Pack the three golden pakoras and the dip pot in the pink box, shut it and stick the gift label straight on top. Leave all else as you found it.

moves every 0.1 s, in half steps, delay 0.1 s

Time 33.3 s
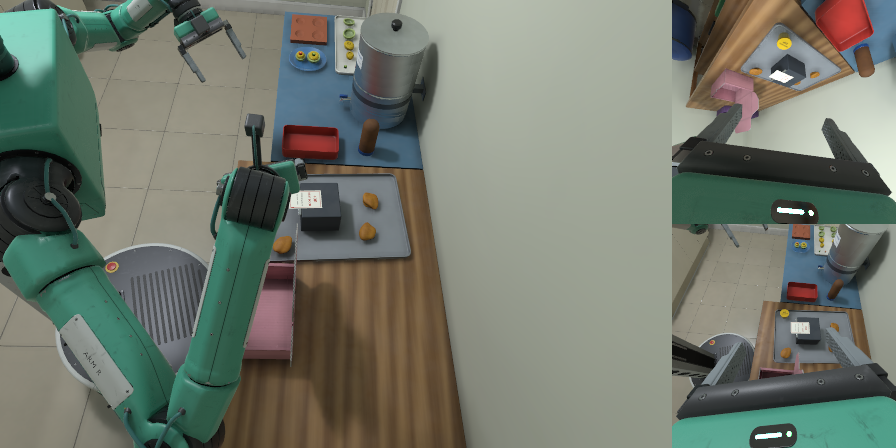C557 R484650372496566575596483520110e461675267 L447678476556566450577481561110e356702541

R496458500e502460502 L496458500e500460500
R496458500e502460502 L498458500e502460500
R498460500e500462500 L498460500e502462498
R498458500e500460500 L498460500e500462498
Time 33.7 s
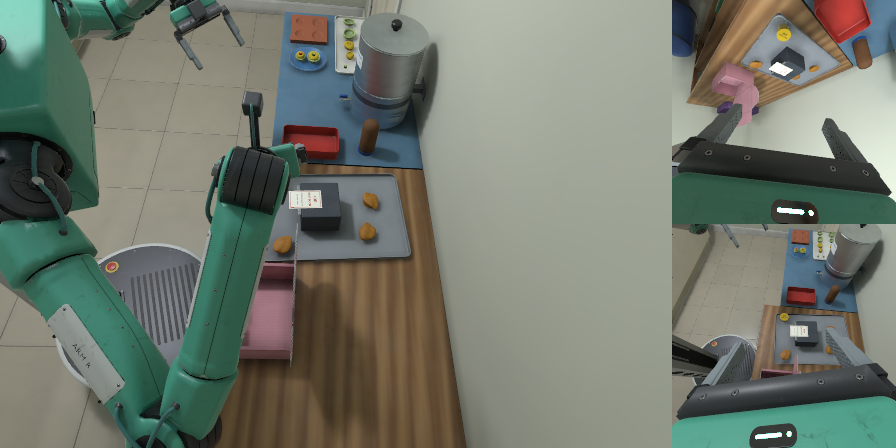C557 R484640372496566575596483520110e461666267 L447669476556566450577481561110e356693541

R498456500e502460502 L498456500e502458500
R498456500e502460502 L498456500e502458500
R498458500e502462502 L498458500e500460500
R496462500e498462500 L498462500e498462498
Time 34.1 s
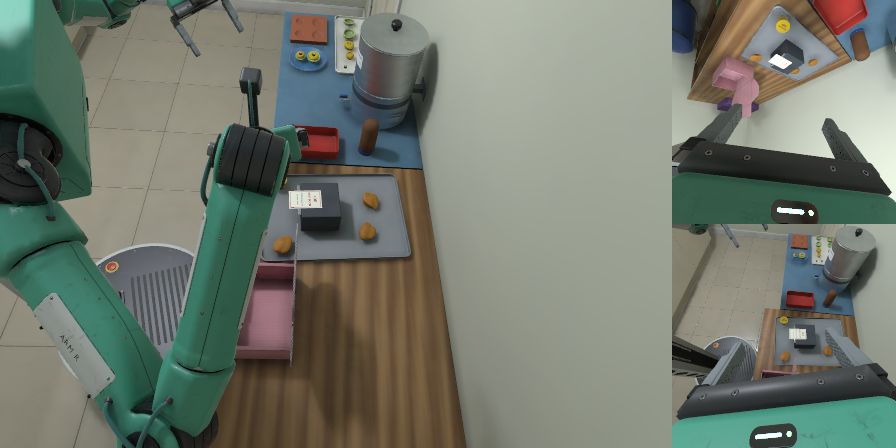C557 R484631372496566575596483520110e461657267 L447660476556566450577481561110e356684541

R496468500e494464497 L496468500e495466495
R496478498e494474497 L496478500e495476495
R498486498e498488500 L498486500e500488498
R498494500 Le502498500
